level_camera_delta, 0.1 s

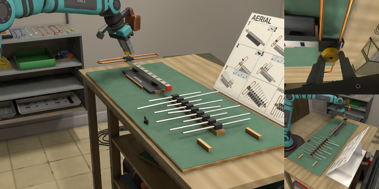R -69 403 1642, 32 90 30, -67 0 74, 30. Base. Camera 502, -1 35 94, 100 3 0

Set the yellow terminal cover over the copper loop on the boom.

R500515500500500500470 B500500500
